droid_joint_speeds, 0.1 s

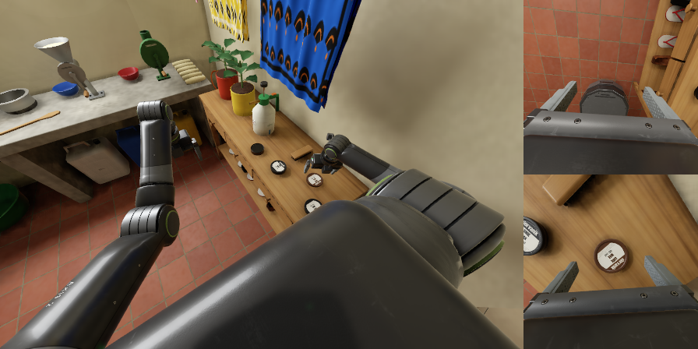R joints -12 53 107 42 -79 47, 373 -508 82, 20 -14 -97, -57 -82 0, 110. L joints 56 -17 60 -4 -114 24, 608 -17 215, 0 0 -100, 0 -100 0, 110. Torso joints 711. Camera 117 -42 711, 49 -31 -82, -53 -85 0

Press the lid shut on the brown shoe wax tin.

[0.00, 0.05, 0.03, 0.04, -0.02, 0.03, 0.00, 0.03, 0.00, 0.02, 0.01, -0.04, 0.01, 0.00, -0.071]
